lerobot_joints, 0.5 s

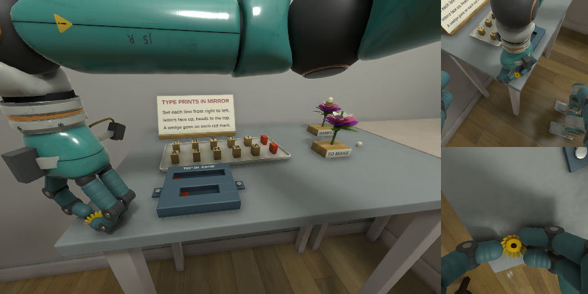R joints 89 15 -71 84 -107 90 25, 410 101 6, -1 1 -100, -50 -86 0, 16, tips 0 -19 129, 12 12 131, -12 15 130. L joints 21 69 24 131 -70 81 -115, 362 234 241, 28 -69 -67, -95 -32 -7, 126, tips 0 75 145, 12 -74 147, -12 -74 147. Torso joints 454. Base. Head -17 26. Camera 194 -27 209, 86 -26 -44, -29 -96 0
{"right_j1.pos": 88.8, "right_j2.pos": 14.7, "right_j3.pos": -71.0, "right_j4.pos": 83.7, "right_j5.pos": -106.7, "right_j6.pos": 89.8, "right_j7.pos": 25.5, "right_grip.pos": 13, "right_thumb_x.pos": 0.0, "right_thumb_y.pos": -19.2, "right_thumb_z.pos": 128.9, "right_index_x.pos": 11.5, "right_index_y.pos": 12.0, "right_index_z.pos": 130.6, "right_middle_x.pos": -11.5, "right_middle_y.pos": 15.5, "right_middle_z.pos": 130.5, "left_j1.pos": 21.0, "left_j2.pos": 69.1, "left_j3.pos": 24.4, "left_j4.pos": 131.3, "left_j5.pos": -70.4, "left_j6.pos": 81.1, "left_j7.pos": -114.6, "left_grip.pos": 100, "left_thumb_x.pos": 0.0, "left_thumb_y.pos": 75.1, "left_thumb_z.pos": 145.4, "left_index_x.pos": 11.5, "left_index_y.pos": -74.1, "left_index_z.pos": 146.5, "left_middle_x.pos": -11.5, "left_middle_y.pos": -74.1, "left_middle_z.pos": 146.5, "t1.pos": 453.8, "forward.pos": 0.0, "left.pos": 0.0, "turn_left.pos": 0.0, "pan.pos": -17.1, "tilt.pos": 26.0}

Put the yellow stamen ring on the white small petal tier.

{"right_j1.pos": 90.2, "right_j2.pos": 17.8, "right_j3.pos": -69.1, "right_j4.pos": 87.5, "right_j5.pos": -104.5, "right_j6.pos": 92.2, "right_j7.pos": 26.7, "right_grip.pos": 10, "right_thumb_x.pos": 0.0, "right_thumb_y.pos": -17.4, "right_thumb_z.pos": 128.5, "right_index_x.pos": 11.5, "right_index_y.pos": 10.2, "right_index_z.pos": 129.9, "right_middle_x.pos": -11.5, "right_middle_y.pos": 13.7, "right_middle_z.pos": 130.0, "left_j1.pos": 21.0, "left_j2.pos": 69.1, "left_j3.pos": 24.3, "left_j4.pos": 131.3, "left_j5.pos": -70.5, "left_j6.pos": 81.1, "left_j7.pos": -114.5, "left_grip.pos": 100, "left_thumb_x.pos": 0.0, "left_thumb_y.pos": 75.2, "left_thumb_z.pos": 145.4, "left_index_x.pos": 11.5, "left_index_y.pos": -74.1, "left_index_z.pos": 146.5, "left_middle_x.pos": -11.5, "left_middle_y.pos": -74.1, "left_middle_z.pos": 146.5, "t1.pos": 453.8, "forward.pos": 0.0, "left.pos": 0.0, "turn_left.pos": 0.0, "pan.pos": -17.0, "tilt.pos": 25.9}
